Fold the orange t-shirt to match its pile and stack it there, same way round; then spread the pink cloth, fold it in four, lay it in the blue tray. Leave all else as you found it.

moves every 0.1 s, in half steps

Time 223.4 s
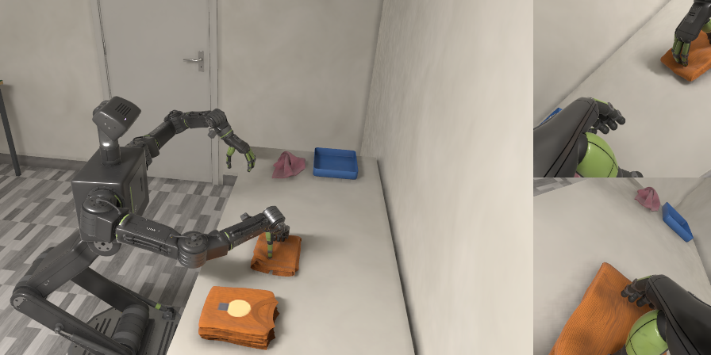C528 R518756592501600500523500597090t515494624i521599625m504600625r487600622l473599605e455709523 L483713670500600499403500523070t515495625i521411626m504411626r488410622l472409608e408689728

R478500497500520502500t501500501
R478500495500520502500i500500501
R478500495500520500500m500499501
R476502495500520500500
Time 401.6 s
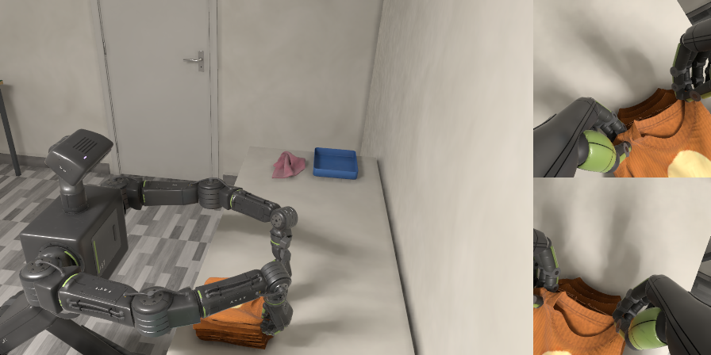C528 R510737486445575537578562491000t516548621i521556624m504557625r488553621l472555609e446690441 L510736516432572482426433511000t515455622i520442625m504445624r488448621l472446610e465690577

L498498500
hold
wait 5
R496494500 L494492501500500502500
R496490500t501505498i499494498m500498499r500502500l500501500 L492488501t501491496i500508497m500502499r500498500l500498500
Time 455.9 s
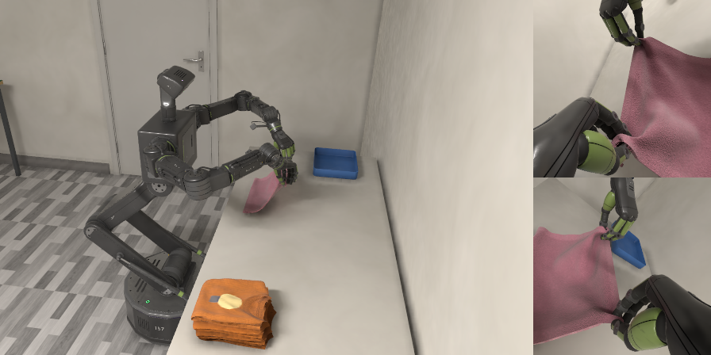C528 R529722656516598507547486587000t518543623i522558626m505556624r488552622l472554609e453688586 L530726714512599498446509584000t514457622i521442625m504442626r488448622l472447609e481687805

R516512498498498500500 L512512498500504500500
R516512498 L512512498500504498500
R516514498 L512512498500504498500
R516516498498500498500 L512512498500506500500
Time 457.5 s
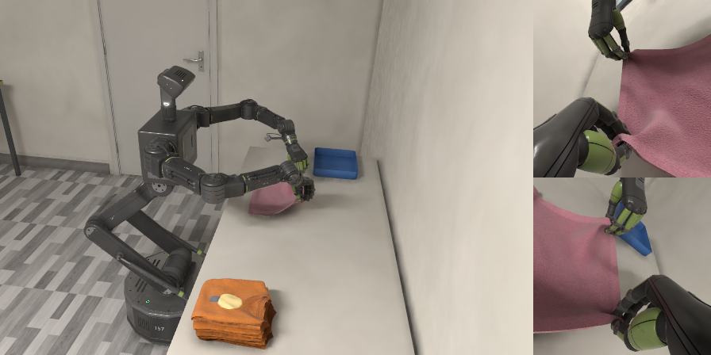C528 R548740653517599504544489589000t518543623i522558626m505556624r488552622l472554609e465697597 L546740712513599496461509592000t515457622i522442625m504443626r488449622l472447609e487695797

R520522497498498500500 L518516498502506498500
R522520497 L518514498500506498500
R520520497500498500500 L518514498500508498500
R520520497500496500500 L518514498500508498500
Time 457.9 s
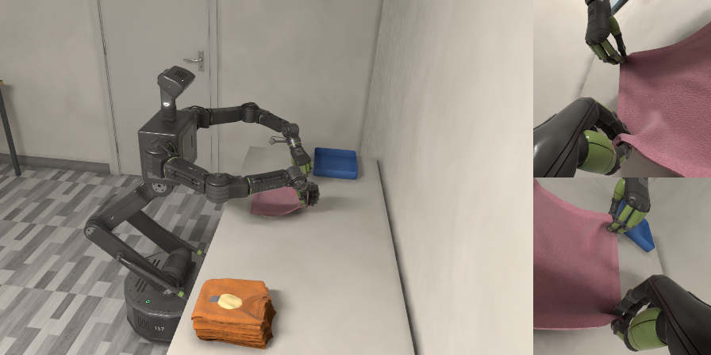C528 R553746653516599503542490590000t518543623i522558626m505556624r488552622l472554609e468699601 L551745711514599495468509594000t515457622i522442625m504443626r488449622l472447609e489698793

R518520498498496498500 L516512496502506498500
R516520498 L516514498502506498500
R518516498500498500500 L514512496500506498500
R516516498500496500500 L514512498500506498500
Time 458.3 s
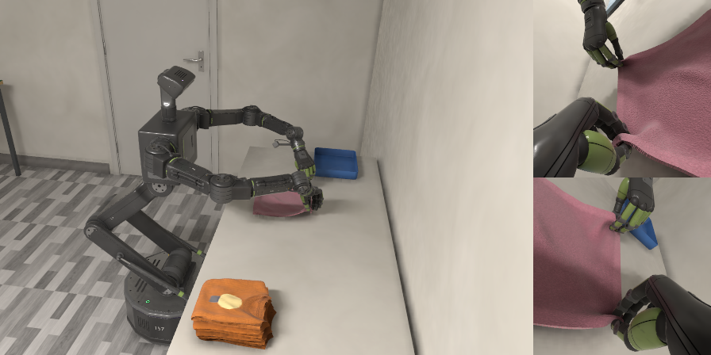C528 R557750652517599503540491591000t518543623i522558626m505556624r488552622l472554609e471702607 L554748710515599495472509596000t515457622i522442625m504443626r488449622l472447609e491701790

R514516498 L514512498500506498500
R514516498m500496499 L512510498502506498500
R512514498498498500500 L510506499502504500500
R510512497 L508506497500504500500
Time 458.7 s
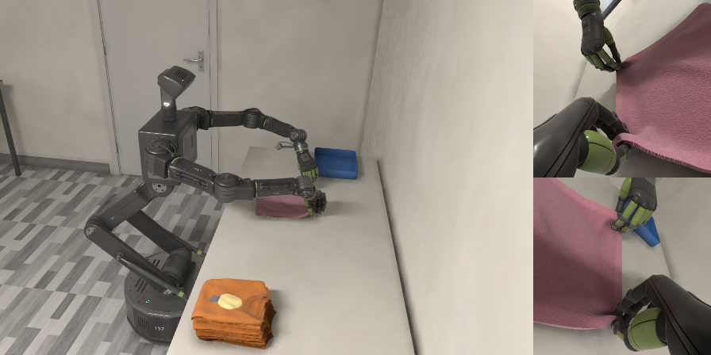C528 R561754652516599503538491592000t518543623i522558626m504555625r488552622l472554609e474704612 L558751710516599495477509597000t515457622i522442625m504443626r488449622l472447609e492703786

Rt500515494r500499500 L506504499
Rl500499500
R498496500
Rm500496498
hold
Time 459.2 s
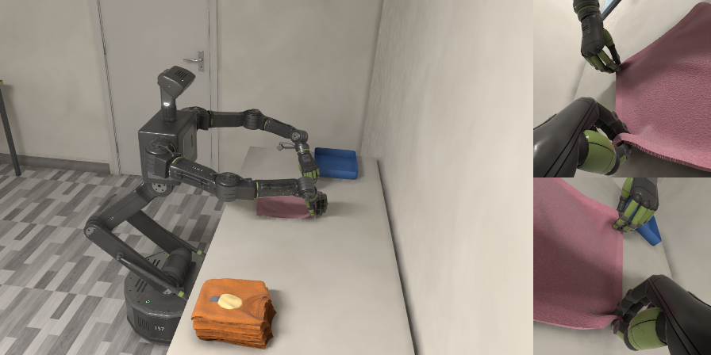C528 R562755652516599502538492592000t518543623i522558626m504555624r488551622l472553609e475705614 L559752710516599495478509597000t515457622i522442625m504443626r488449622l472447609e492704785

hold
hold
R496496501
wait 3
R496498499t499513495 L498498502t502487495i499510496r500499500l500499500
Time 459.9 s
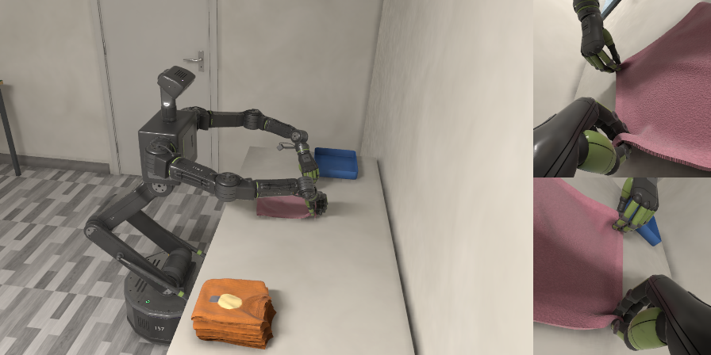C528 R562755652516599502538492592000t518543623i522558626m504555624r488551622l472553609e475705614 L559752710516599495478509597000t515457622i522442625m504443626r488449622l472447609e492704785

Rt498504498i499494498m500500499r500504500l500504500 L499498504t501496498i499505498m500502498r500496500l500496501
R495498497t498495501i499499499m500503501r500507500l500505500 L497498506t500505501i499500499m500498499r500492500l499493500
R495498497t497489502i499503500m500506501r500510500l500507500 L497498506t500512502i500496500m500495500r500489500l500492500
R495498495t498488502i500504500m500506501l500506500 L497498505t500512502i500495500m500495500r500492500l500493500
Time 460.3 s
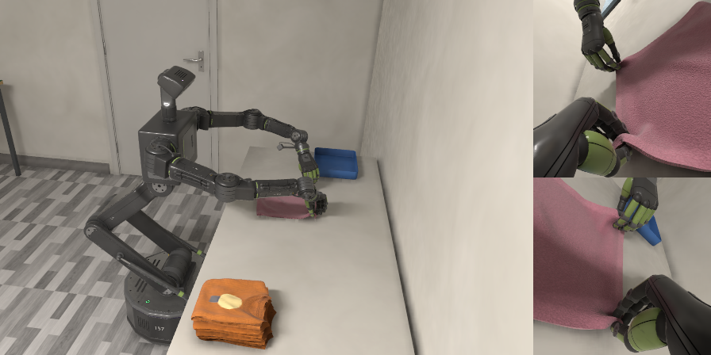C528 R562755651516599502538492592005t516538624i521559625m504558625r488558622l472558609e474705613 L559752711516599495478509597007t515462623i521441625m504440625r488441622l472440609e492704786

R495498497t499490501i500505500m500506500r500506500l500507500 L497498505t500511501i500493500m500494500r500493500l500492500
R495498497r500504500l501507500 L497498505t500505500i500496500l500494500
R495498497t500497500i500503500m500504500r500504500l501506500 L497498505t500505500i500495500m500495500r500495500l500494500e502492500
R495498497t500497500i500503500m500503500r500504500l500505500 L497498505e502492500
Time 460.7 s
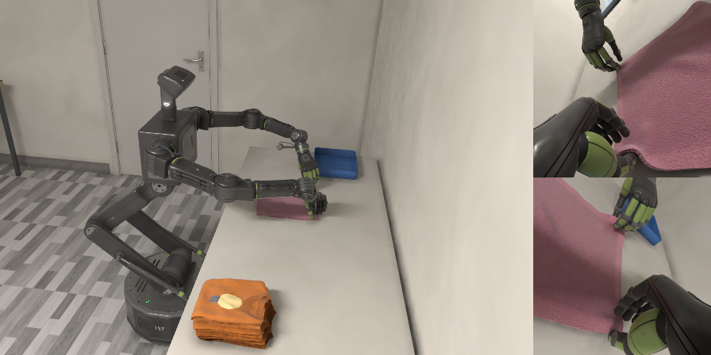C528 R561755650516599502538492592020t515529625i521564626m504565625r488565622l473567609e474705612 L559752712516599495478509597024t515473624i521434625m504434625r488434622l472432609e492703787

R495498497t500496500i500505500m500504500r500505500l500504500 L497496505t500505500i500495500m500495500r500495500l500494500
R495498497t500496500m500504500l500504500 L497498505
R495498495t500496500i500504500m500504500r500504500l500504500 L497498505t500505500i500495500m500495500r500494500l500494500
Rt500496500i500504500m500504500r500503500l500504500 L497498505m500496500r500496500
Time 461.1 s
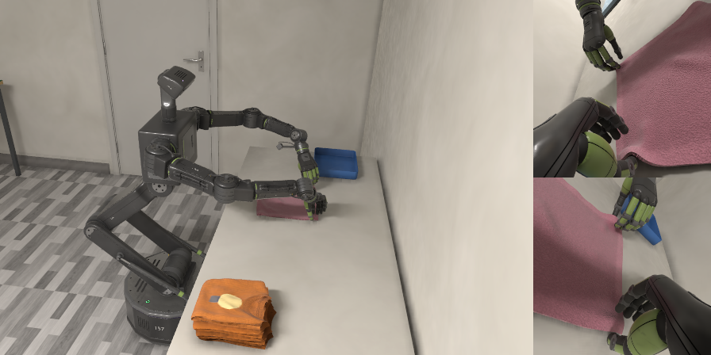C528 R561756649516599502538492592029t515525625i521569626m504570625r488570622l473572609e473705611 L558752713516599495478509597034t515478624i521429625m504429625r488428622l472425609e491703788

R495498497t500496500i500504500m500504500r500504500l500504500 L497498505t500506500i500494500m500494500r500495500l501495500
R495498497t500496500i500504500m500504500r500504500l500504500 L497498505m500496500
L497498505l500498500
R498496498m500501500 Lr500499500
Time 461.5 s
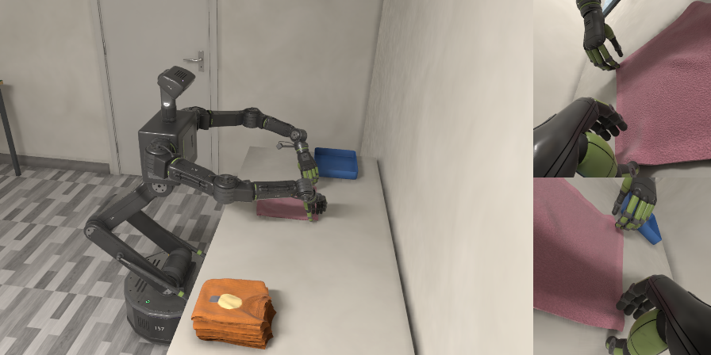C528 R561756649516599502538492592039t515520625i521574626m504574625r488575622l472577610e473705611 L558752714516599495478509597045t514483624i521423625m504423625r488423622l473421609e491703789

hold
hold
R496498501
hold
